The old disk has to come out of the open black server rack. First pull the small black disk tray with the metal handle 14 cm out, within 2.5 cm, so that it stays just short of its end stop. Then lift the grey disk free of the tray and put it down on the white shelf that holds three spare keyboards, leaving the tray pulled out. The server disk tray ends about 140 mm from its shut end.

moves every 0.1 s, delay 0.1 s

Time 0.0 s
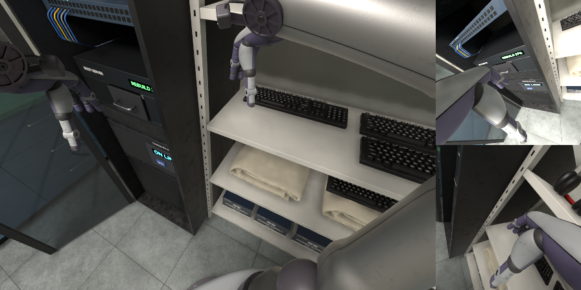C545 R518554353501600500485500599106t516488636i528615637m506616638r482616634 L429563332500600500516500401106t517512636i528385637m505384638r482384634

hold
L497503505501502499500
L492507513503504498500
L487512522506507497500
L483515530509510496500i500501500r500501500
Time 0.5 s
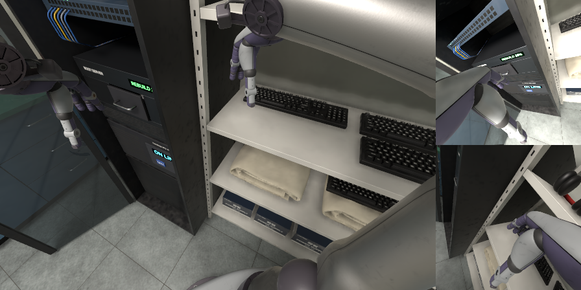C545 R518554353501600500485500599106t516488636i528615637m505616638r482616634 L427565336502600503512502401106t517512636i528385637m506384638r482384634

L480519536510512496500t500494501i499506501m500506500r501506500
L479521538512512497500t500489501i499511501m500512500r501512500
L479521537513511497500t500488501i499513500m500512500r501512500
L479522538513510497500t500488500i499511500m500512500r501512500
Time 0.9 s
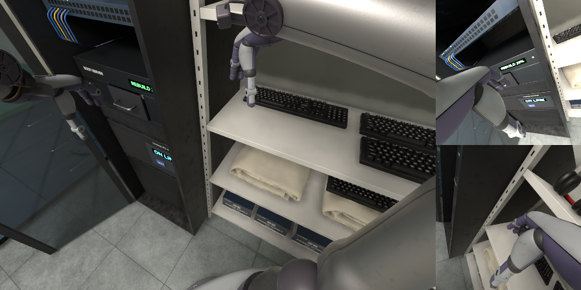C545 R518554353501600500484500599106t516488636i528615637m506616638r482616634 L419573352510598517494518402094t517504637i528394638m506393638r483392634

L480523537514509498500t500489500i499510500m500512500r501512500
L480523537515508499500t500489500i499512500m500512500r501512500
L480523536515508499500t500488500i499511500m500512500r501512500
L482524535515508499500t500490500i499510500m500512500r501512500
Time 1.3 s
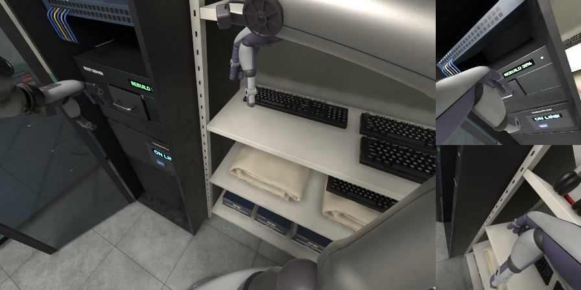C545 R518554353501600500484500599106t516488636i528615637m505616638r482616634 L411583369516592536482538409066t517490637i526408638m506407638r484407634

L483524534516507499500t500491500i499512500m500512500r501512500
L484524534517506499500t500491500i499511500m500507500r501506500
L485523532517505500500t500491500i499506500m500505500r500505500
L485524532517504500500t500498499i500503499r500503500
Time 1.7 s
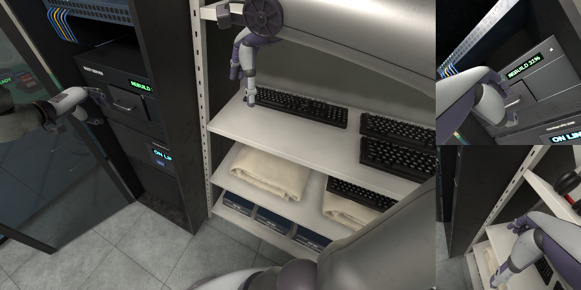C545 R518554353501600500484500599106t516488636i528615637m505616638r482616634 L404593385522581554474559423041t517479637i525422638m506420638r486419634

L486523531517503500500t501489498i499508498m500507499
L488521528516503500500t500501500i500501500m500501500
L490517523513503500500t500492499i500504499m500502499
L493512516509502500500t499502501i500496501m500499500
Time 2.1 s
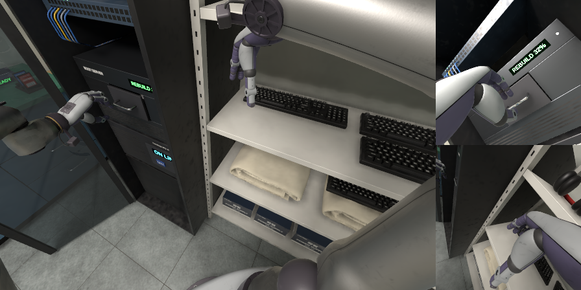C545 R518554353501600500484500599106t516488636i528615637m506616638r482616634 L398602399525566571471575440031t517473636i525426637m506424638r486422634

L497507509506501500500
hold
hold
hold
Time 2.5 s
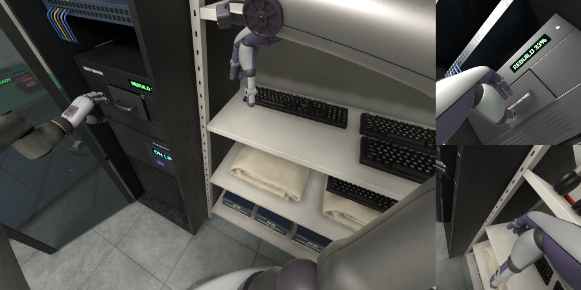C545 R518554353501600500484500599106t516488636i528615637m506616638r482616634 L397604402526561575470579446033t516473637i525423638m506424637r486422634

L501500501
L504502507
L507505513
L509507516
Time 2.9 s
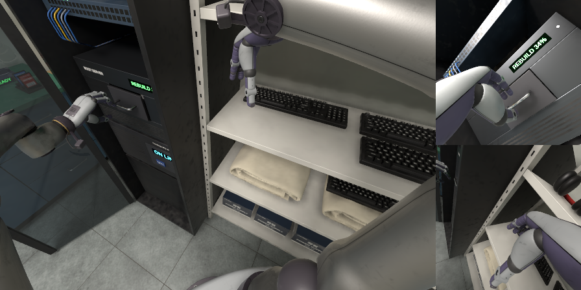C545 R518554353501600500484500599106t516488636i528615637m505616638r482616634 L398605404526561575470579446033t516473637i525423638m505424637r486422634

L509508518500499500500
L511509519
L511507518
L508506515
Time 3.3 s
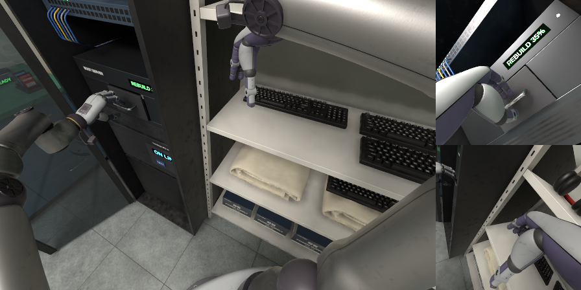C545 R518554353501600500484500599106t516488636i528615637m505616638r482616634 L402608412526561575470579446033t516473637i525423638m505424637r486422634

L505504510
L503502505
hold
hold
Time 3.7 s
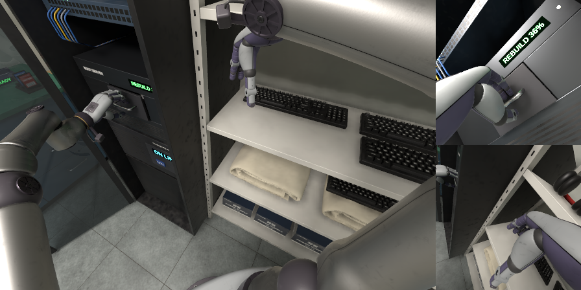C545 R518554353501600500484500599106t516488636i528615637m506616638r482616634 L404610416525561575470579446033t516473637i525423638m505424637r486422634

Lt500496500i500503500m500502500r500503500
Lt500494500i500505500m500504500r500505500
Li499505500m500504500r500505500
Lt500495500i499505500m500504500r500505500
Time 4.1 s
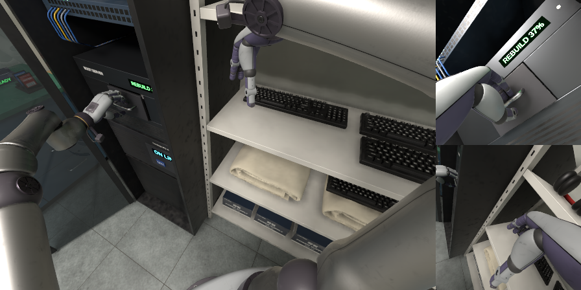C545 R518554353501600500484500599106t516488636i528615637m505616638r482616634 L404610416525561575470579446026t516469637i524427638m506426637r486426634

Lt500496500i499505500m500504500r500505500
Lt500496500i499505500m500504500r500505500
Lt500495500i499506500m500504500r500505500
Lt500495500i499506500m500504500r500505500
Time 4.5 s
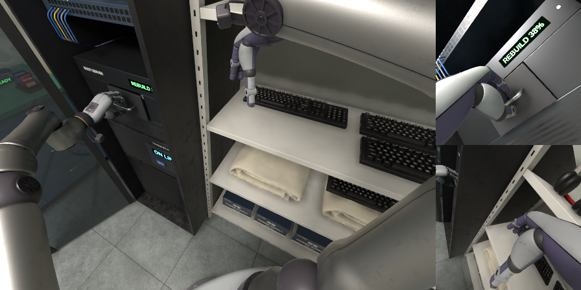C545 R518554353501600500484500599106t516488636i528615637m505616638r482616634 L404610416525561575470579446016t517464637i524433638m505431637r487432634

Lt500495500i499506500m500504501r500505500
Lt500495500i499506500m500504501r500505500
Lt500495500i500501500m500505500r500506500
Lt500500499m500506499r500500499
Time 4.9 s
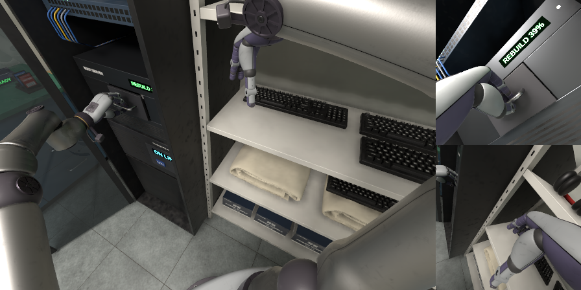C545 R518554353501600500484500599106t516488636i528615637m505616638r482616634 L404610416525561575470579446006t517460637i523438639m505436638r487437634

Lt500497499i500504499m500501499r500502499
Lt501487496i499510497m500503498r500504499
Lt502476491i499515494m500506496r500503499
Lt503470487i498519492m500509496r500505498
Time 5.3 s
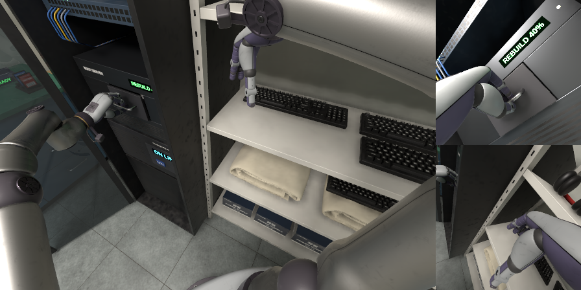C545 R518554353501600500484500599106t516488636i528615637m505616638r482616634 L404610416525561575470579446003t517458637i523440639m506438638r487438634

Lr500506497
hold
Lr500505498
hold
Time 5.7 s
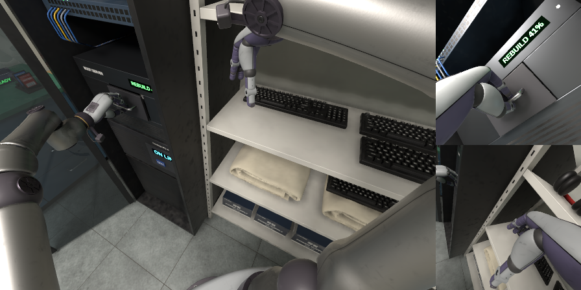C545 R518554353501600500484500599106t516488636i528615637m506616638r482616634 L404610416525561575470579446001t517457637i523441638m506439638r487438634

hold
L497500495
L493500488
L489500480
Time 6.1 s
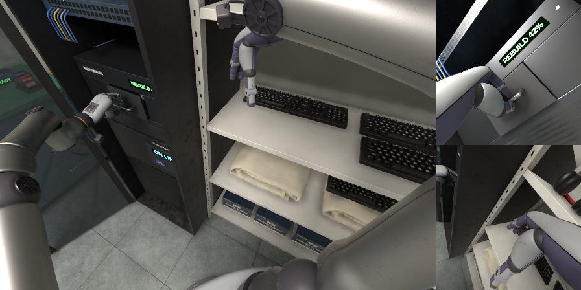C545 R518554353501600500484500599106t516488636i528615637m505616638r482616634 L404610415525561575470579446001t517457637i523440638m506438638r487438634

L486499475
L485496472
L484496471
L484496471
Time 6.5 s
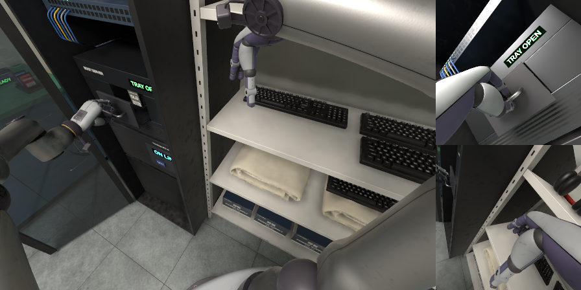C545 R518554353501600500484500599106t516488636i528615637m505616638r482616634 L398611404525561575470579446000t517455636i523444637m505443636r487439633

L484496471
L485496472
L486496473
L488496477
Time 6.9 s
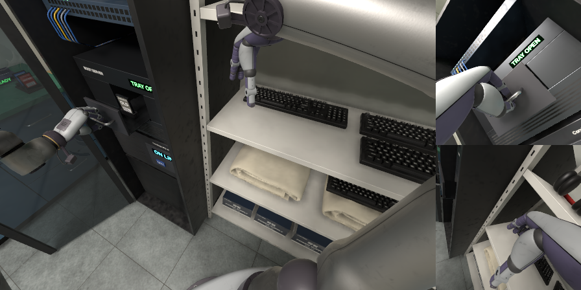C545 R518554353501600500484500599106t516488636i528615637m506616638r482616634 L391611392525561575471579446000t517455636i523444637m506443636r487439633

L492496483
L495496490
hold
hold
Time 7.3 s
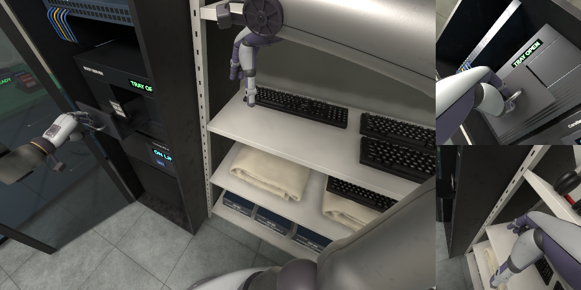C545 R518554353501600500484500599106t516488636i528615637m505616638r482616634 L388611386525561575470579446000t517455636i523444637m506443636r487439633

hold
L500500500
hold
hold
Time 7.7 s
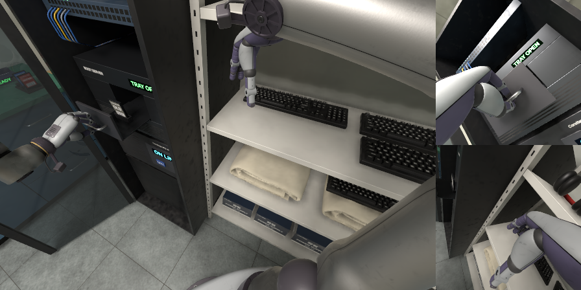C545 R518554353501600500484500599106t516488636i528615637m506616638r482616634 L388611386526560575470579447000t517455636i523444637m505443636r487439633

hold
Lt502484494i499509496m500502499r500502499
Lt500497499i500502499m500501500r500501500
Lt500501500i500499500m500499500r500499500
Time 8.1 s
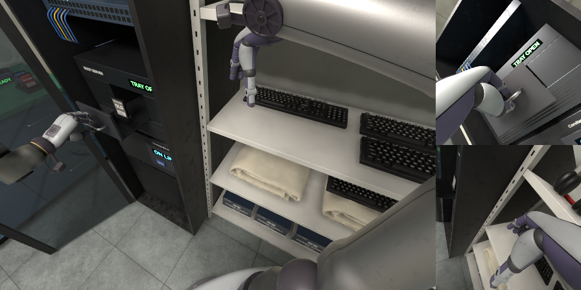C545 R518554353501600500484500599106t516488636i528615637m506616638r482616634 L388611386525561575470579446000t517455636i523444637m505443636r487439633

Lt500501500i500499500m500498500r500498500
Lt500501500i500498500m500497500r500497500
Lt500501500i500497500m500497500r500497500
Lt500507499i501491500m500492500r499493500
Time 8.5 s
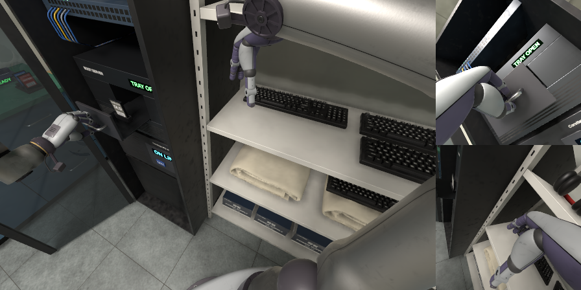C545 R518554353501600500484500599106t516488636i528615637m506616638r482616634 L388610386525561575470579446001t516459637i523442637m505440636r487437634

Lt500514499i501487500m500488501r499491500
Lt500512500i501488500r499492500
Lt500506500m500494501
Lt500501501m500497501
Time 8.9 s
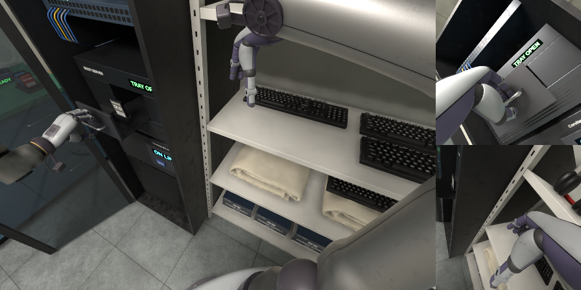C545 R518554353501600500484500599106t516488636i528615637m505616638r482616634 L388610386525561575470579446025t516471636i524429637m506429637r486427634

hold
L498497497499500499500
L494490489498499498500
L490483483495497496500i500499501m500499500r500499500
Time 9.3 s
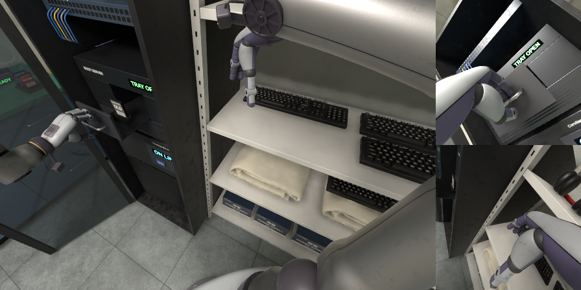C545 R518554353501600500484500599106t516488636i528615637m505616638r482616634 L387610385526561575471579445027t516471637i524427637m506427638r486426634

L489480484492496494500
L489479489489495492500t500501500i500498500m500498500r500498500
L491479496487493490500i500499500m500499500
L493478501487492490500t500502500i500498500m500498500r500498500
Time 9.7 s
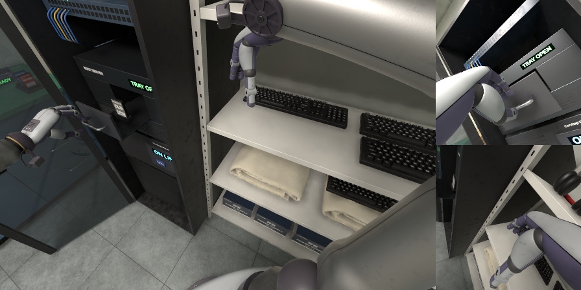C545 R518554353501600500484500599106t516488636i528615637m506616638r482616634 L382601378528568568483573433029t516471637i525426638m506425638r486425634

L494478503487492490500i500499500m500499500
L494480503488492490500t500503500i500498500m500498500r500498500
L496480505488490491500
L498481506489489491500t500504500i500497500m500497500r500497500
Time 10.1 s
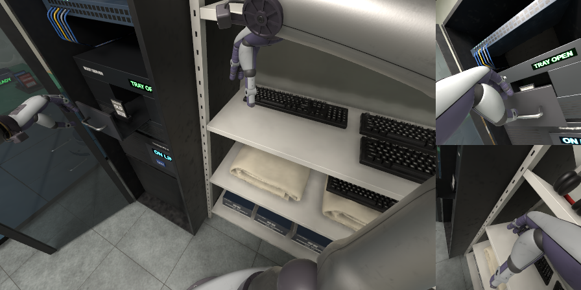C545 R518554353501600500484500599106t516488636i528615637m506616638r482616634 L380593379531576557502559420033t516473637i525424638m505424638r486423634

L500481508489488492500t500506500i501494500m500494500r499494500
L500482510489487492500t500503500i500497500m500497500r500497500
L503482512490487493500t500507500i501493500m500493500r499493500
L504484512491486494500t500503500i500498500m500498500r500498500
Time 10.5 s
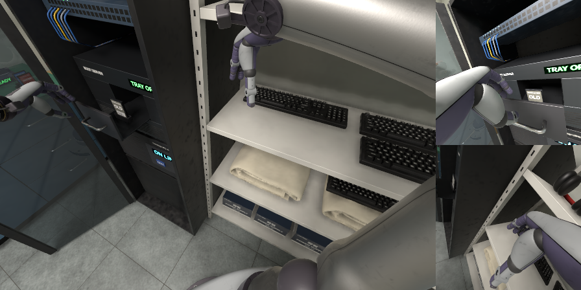C545 R518554353501600500484500599106t516488636i528615637m506616638r482616634 L379585383531581549524543413042t516478637i525419638m506419638r485418634

L506485513491485494500t500507500i501493500m500493500r499493500
L507488514492485494500t500502500i500498500m500498500r500498500
L509492516493485494500t500507500i501493500m500493500r499493500
L510495517494484495500t501502500i500498500m500498500r500498500
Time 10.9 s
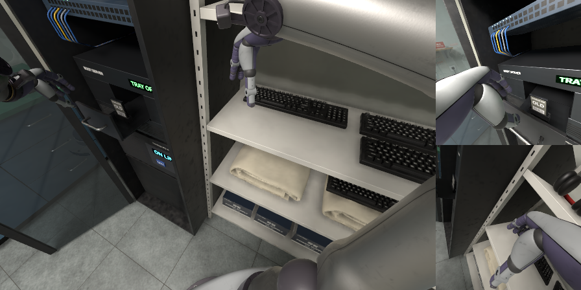C545 R518554353501600500485500599106t516488636i528615637m505616638r482616634 L382579388529585545546529416054t516483637i526413638m505413638r485413634

L512499517495483495500t501507500i501493500m500493500r499493500
L514503517496483495500t500503500i500498500m500498500r500498500
L515508518497483495500t500508500i501493500m500493500r499493500
L517511519499483495500t500503500i500498500m500498500r500498500
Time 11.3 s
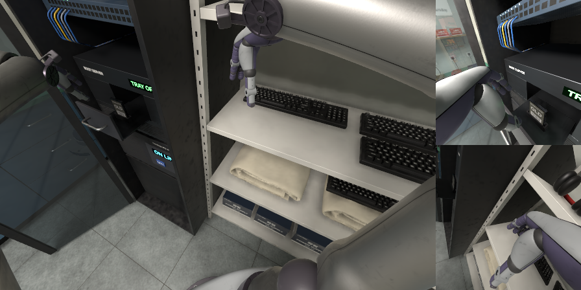C545 R518554353501600500485500599106t516488636i528615637m506616638r482616634 L387579395524586545568519429065t517489637i526408638m506408638r484407634

L519514520500482496500t500507500i501493500m500493500r499493500
L518515520500482497500t500503500i500497500m500496500r500497500
L518515519500483497500t500508500i501492500m500492500r499492500
L516513516501486497500t500504500i500496500m500496500r500496500
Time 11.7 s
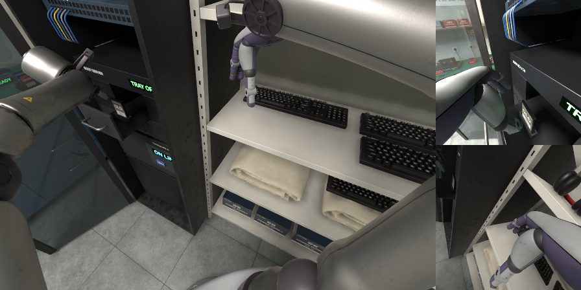C545 R518554353501600500485500599106t516488636i528615637m506616638r482616634 L394585404516585550585514449077t516495637i527402638m505401638r484401634

L512510512501489497500t500508500i501492500m500492500r499492500
L507506507500493498500t500510499i501493500m500490499r499491500
Li501493500m500491500r499491500
Lt500505500i500495500m500495500
